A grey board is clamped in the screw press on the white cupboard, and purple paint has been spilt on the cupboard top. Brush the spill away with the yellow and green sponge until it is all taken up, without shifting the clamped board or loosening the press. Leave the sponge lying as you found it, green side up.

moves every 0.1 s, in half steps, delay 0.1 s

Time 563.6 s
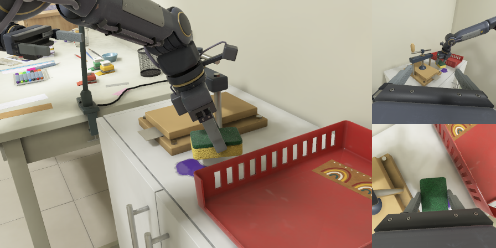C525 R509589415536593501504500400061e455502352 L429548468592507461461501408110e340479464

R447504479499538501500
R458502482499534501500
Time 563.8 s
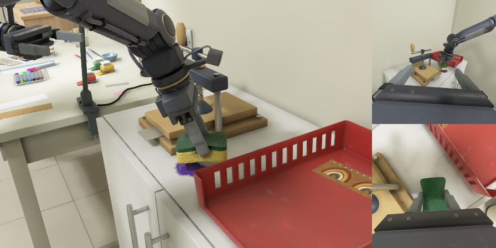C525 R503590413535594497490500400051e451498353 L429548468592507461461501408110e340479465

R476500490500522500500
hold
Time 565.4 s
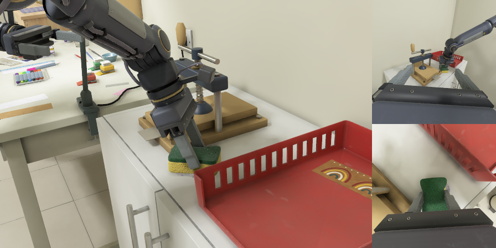C525 R501597413534594492477500403051e451500358 L429548468592507461461501408110e340479465

R496502499
R483502494
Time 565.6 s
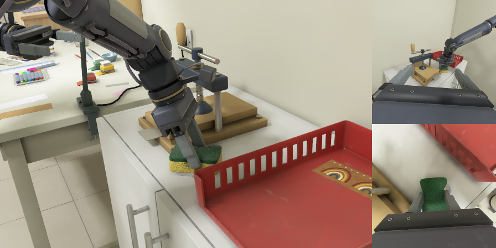C525 R501597413534594492477500403051e452500358 L429548468592507461461501408110e340479465

R469502491
R459500495
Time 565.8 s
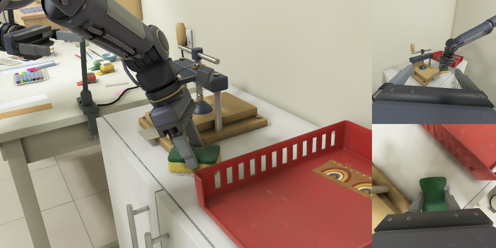C525 R499597413535594492477500403051e451500358 L429548468592507461461501408110e340479465

R459502501
R477502503
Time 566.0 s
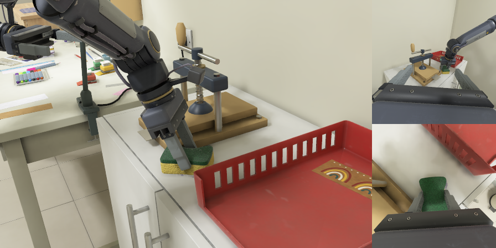C525 R495597412535593492477500403051e450498357 L429548468592507461461501408110e340479465

R500502500
R527502502
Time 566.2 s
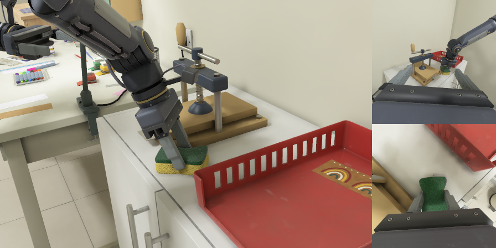C525 R494597413535593492477500403051e449497358 L429548468592507461461501408110e340479465

R544502505
R549502511
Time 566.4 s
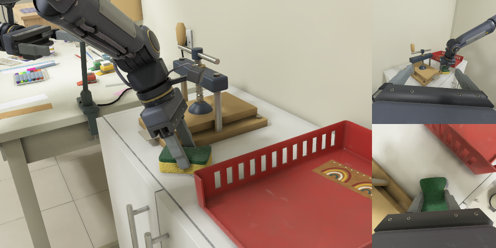C525 R497597413534594492477500403051e450498358 L429548468592507461461501408110e340479465

R545502515
R531502506
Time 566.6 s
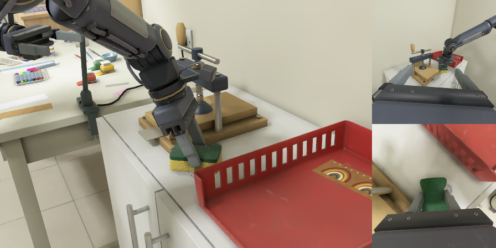C525 R502597415534594492477500403051e452501359 L429548468592507461461501408110e340479465

R517500492
R495502483
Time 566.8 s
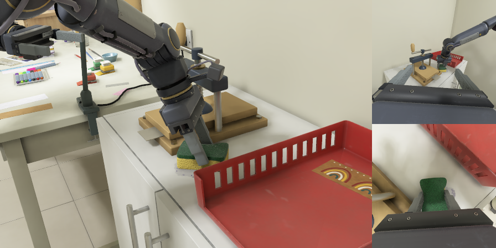C525 R505597415534594492477500403051e453503360 L429548468592507461461501408110e340479465

R475502480
R456502481
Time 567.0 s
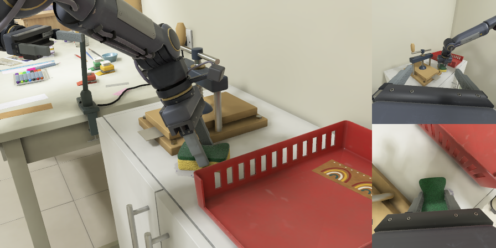C525 R504597414534594492477500403051e453502359 L429548468592507461461501408110e340479465

R444502488
R446502496
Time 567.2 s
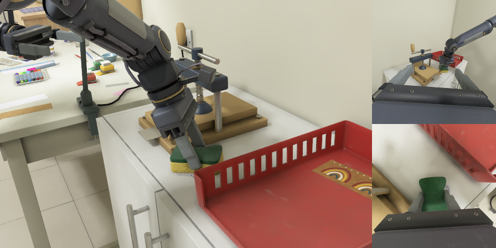C525 R499597412535593492477500403051e451500357 L429548468592507461461501408110e340479465

R456502504
R482502504
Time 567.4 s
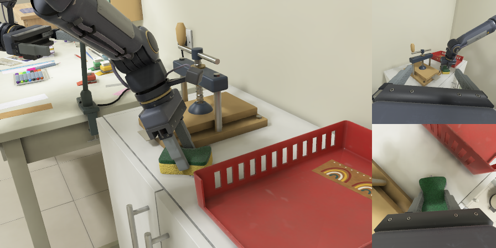C525 R495597412535593492477500403051e449498357 L429548468592507461461501408110e340479465

R504502501
R527502502
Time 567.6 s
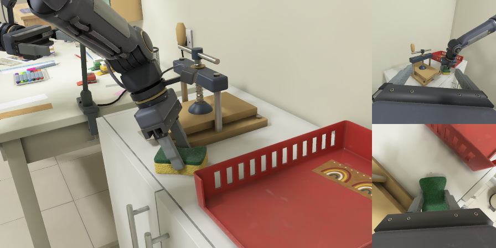C525 R493597413535593492477500403051e449497358 L429548468592507461461501408110e340479465

R544502505
R548502509
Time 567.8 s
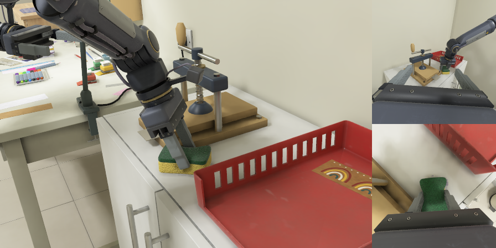C525 R497597413534594492477500403051e450498358 L429548468592507461461501408110e340479465

R544502511
R531502500
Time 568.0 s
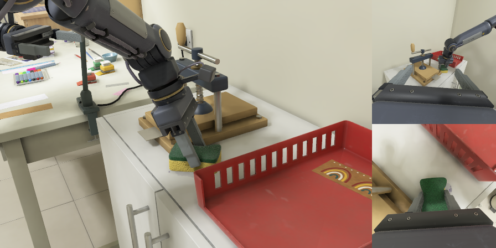C525 R502597414534594492477500403051e452501359 L429548468592507461461501408110e340479465

R519502488
R496500476
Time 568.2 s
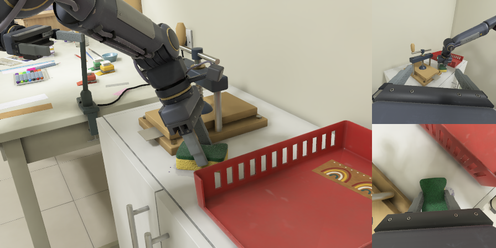C525 R505597414534594492477500403051e453502359 L429548468592507461461501408110e340479465

R475502474
R456502478
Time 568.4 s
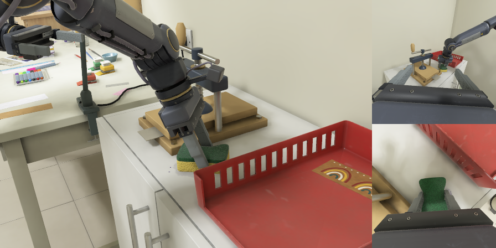C525 R504597412534594492477500403051e453501358 L429548468592507461461501408110e340479465

R444502485
R445502492
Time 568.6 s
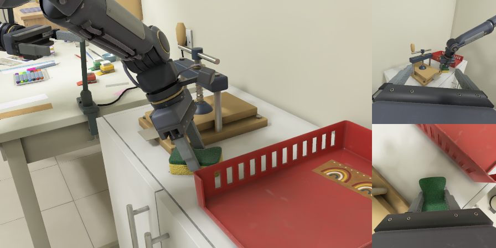C525 R499597410535593492477500403051e451499356 L429548468592507461461501408110e340479465

R453502501
R476502507
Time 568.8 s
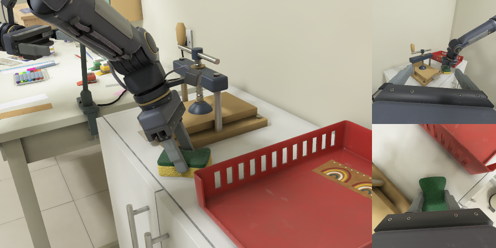C525 R494597410535593492477500403051e449497356 L429548468592507461461501408110e340479465

R498502513
R522502512
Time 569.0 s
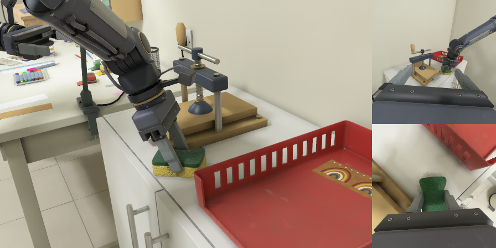C525 R492597411535593492477500403051e448496356 L429548468592507461461501408110e340479465

R541502508
R552502502
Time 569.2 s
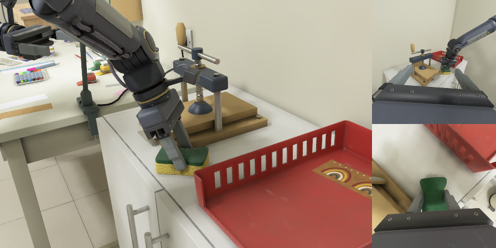C525 R495597412534594492477500403051e449497357 L429548468592507461461501408110e340479465

R551502498
R538502491
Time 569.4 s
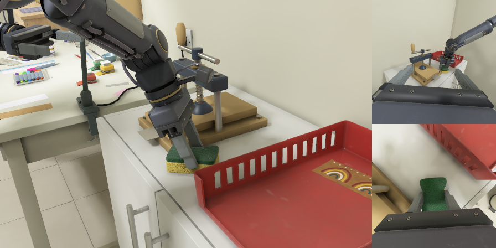C525 R501597413534594492477500403051e451500358 L429548468592507461461501408110e340479465

R521502482
R495502477
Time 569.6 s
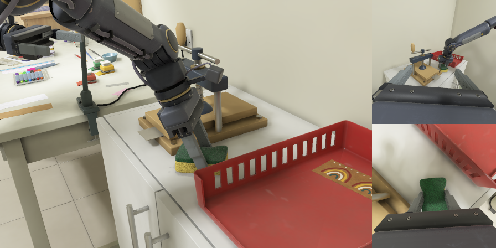C525 R504597412534594492477500403051e453501357 L429548468592507461461501408110e340479465

R475502474
R455502477
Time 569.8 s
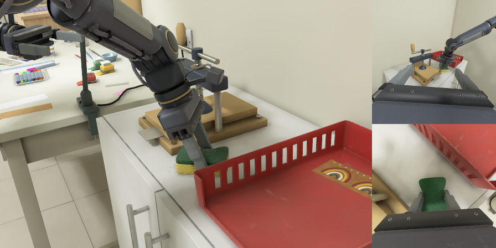C525 R503597410534594492477500403051e453500356 L429548468592507461461501408110e340479465

R445502484
R446502494
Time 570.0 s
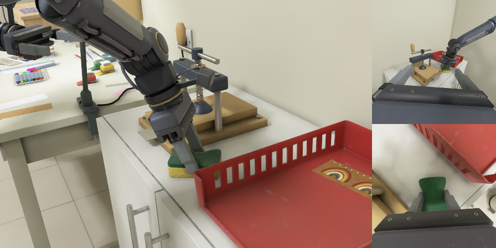C525 R499597408535593492477500403051e451498354 L429548468592507461461501408110e340479465

R456502501
R476502507
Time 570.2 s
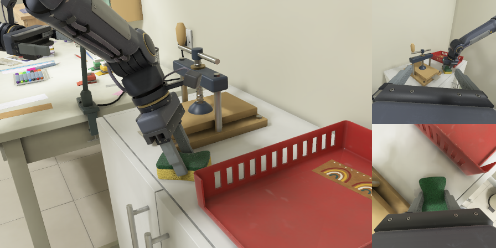C525 R494597407535593492477500403051e449496354 L429548468592507461461501408110e340479465

R497502511
R522502514
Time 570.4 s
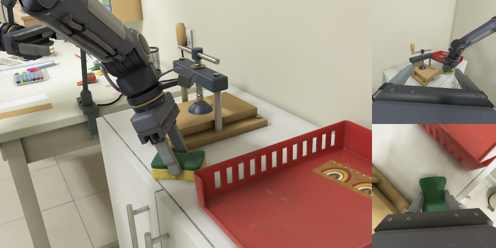C525 R492597408535593492477500403051e448495354 L429548468592507461461501408110e340479465

R541502513
R551502504
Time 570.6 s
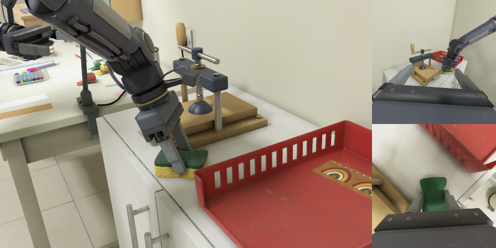C525 R495597410534594492477500403051e449496355 L429548468592507461461501408110e340479465

R551502495
R540500486
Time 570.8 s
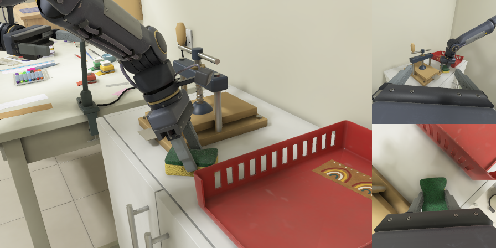C525 R500597410534594492477500403051e451499356 L429548468592507461461501408110e340479465

R520502480
R496502476
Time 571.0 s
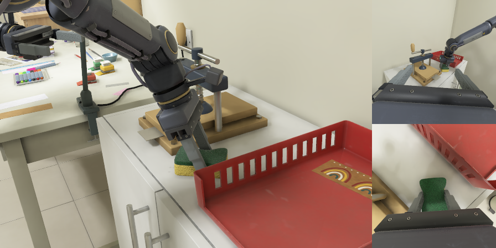C525 R504597409534594492477500403051e452500355 L429548468592507461461501408110e340479465

R475502474
R456502478
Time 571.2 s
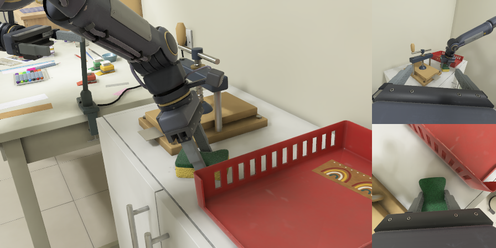C525 R503597407534594492477500403051e452499354 L429548468592507461461501408110e340479465

R444502485
R446502494
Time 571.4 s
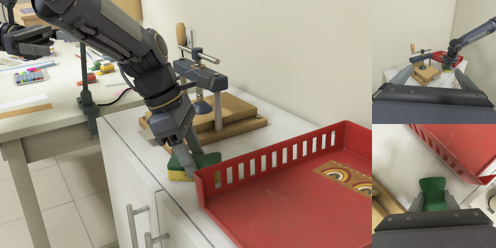C525 R498597405535593492477500403051e450497352 L429548468592507461461501408110e340479465

R455502499
R472502500
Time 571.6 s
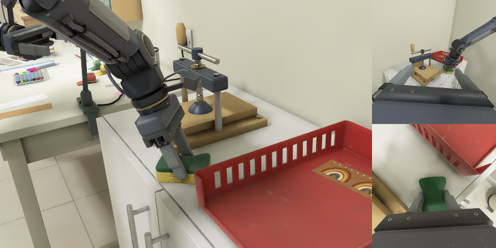C525 R493597405535593492477500403051e448495352 L429548468592507461461501408110e340479465

hold
R496502499
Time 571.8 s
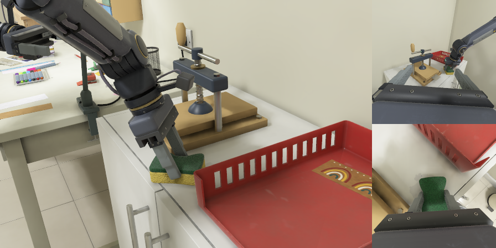C525 R491597405535593492477500403051e447494352 L429548468592507461461501408110e340479465

hold
hold
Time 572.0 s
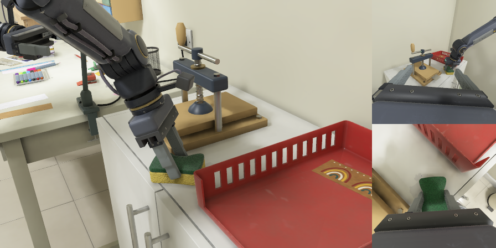C525 R491597405535593492477500403051e447494352 L429548468592507461461501408110e340479465

hold
hold
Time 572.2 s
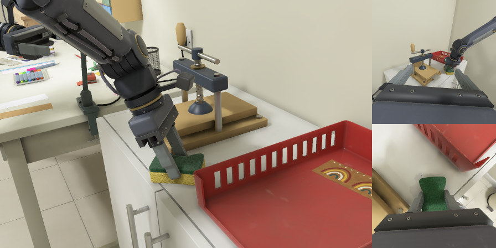C525 R491597405535593492477500403051e447494352 L429548468592507461461501408110e340479465

hold
hold
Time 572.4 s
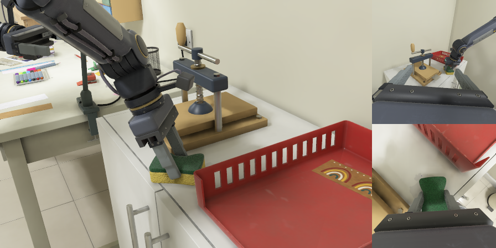C525 R491597405535593492477500403051e447494352 L429548468592507461461501408110e340479465

R500502506
R505502511
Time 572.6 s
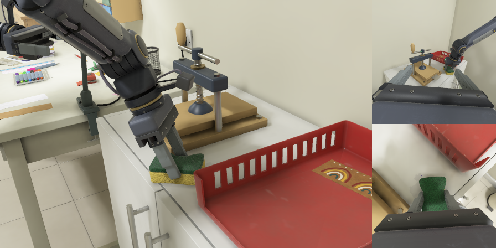C525 R491597405535593492477500403051e447494352 L429548468592507461461501408110e340479465

R524502513
R542502512
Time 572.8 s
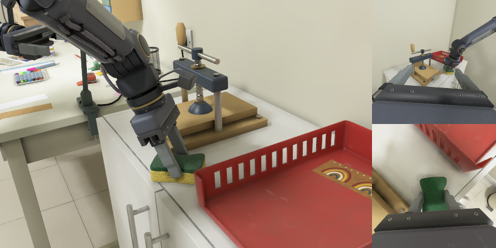C525 R492597406534594492477500403051e448495353 L429548468592507461461501408110e340479465

R552502505
R550502496
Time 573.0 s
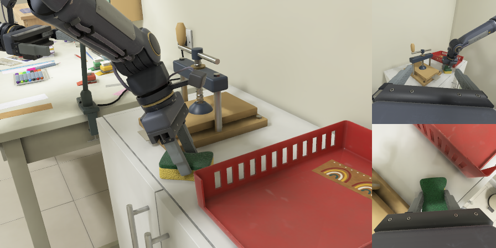C525 R498597408534594492477500403051e450497354 L429548468592507461461501408110e340479465

R538502488
R520502480
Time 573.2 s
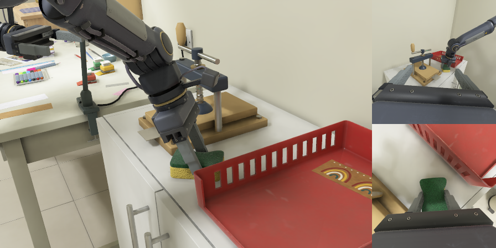C525 R503597407534594492477500403051e451499354 L429548468592507461461501408110e340479465

R496500476
R475502474
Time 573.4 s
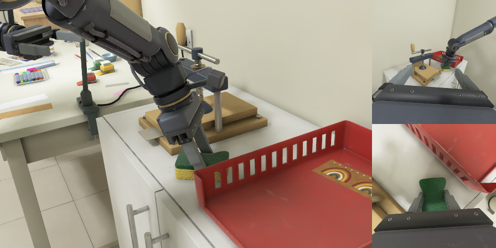C525 R504597406534594492477500403051e452499353 L429548468592507461461501408110e340479465

R455502477
R445502484
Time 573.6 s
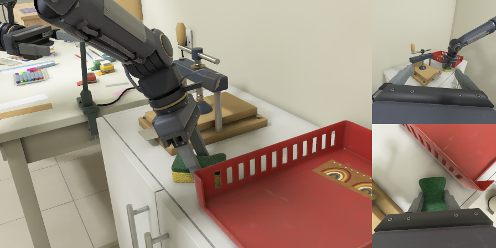C525 R501597403535594492477500403051e451497351 L429548468592507461461501408110e340479465

R446502494
R456502501
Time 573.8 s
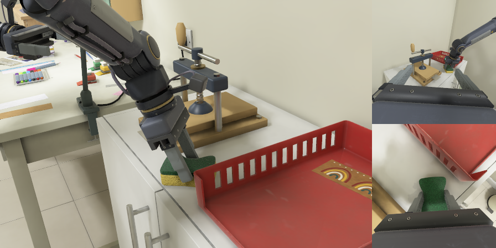C525 R495597402535593492477500403051e449495350 L429548468592507461461501408110e340479465

R476502507
R498502513
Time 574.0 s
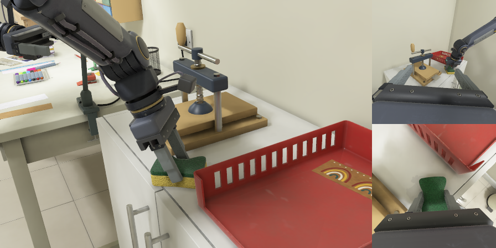C525 R492597402535593492477500403051e447493350 L429548468592507461461501408110e340479465

R522502514
R539502512
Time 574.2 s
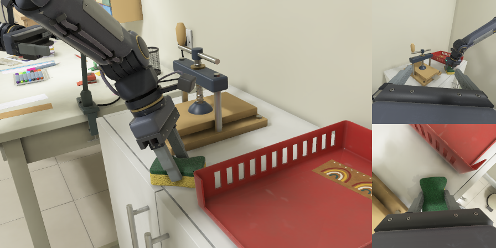C525 R493597404535593492477500403051e447494351 L429548468592507461461501408110e340479465

R551502504
R552500496
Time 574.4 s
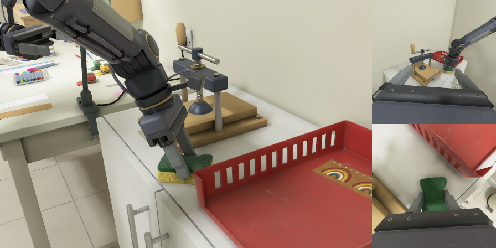C525 R497597405534594492477500403051e449496352 L429548468592507461461501408110e340479465

R537502489
R517502486
